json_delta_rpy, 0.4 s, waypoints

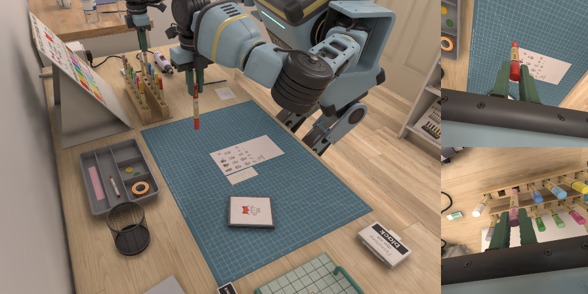R 582 -192 202, 0 0 -100, -15 99 0, 15. L 489 200 227, 0 0 -100, -97 -23 0, 15. Base. Camera 661 920 652, -25 -72 -65, -95 32 1

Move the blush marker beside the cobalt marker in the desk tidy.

{"right": {"position": {"x": -1.0, "y": 4.0, "z": -1.2}, "rotation": {"roll": 0.0, "pitch": 0.1, "yaw": 0.0}, "grip": 0.00}, "left": {"position": {"x": 0.1, "y": -0.2, "z": 0.1}, "grip": 0.00}, "base": {"forward": -0.1, "left": 0.2, "turn_left": 0.0}}
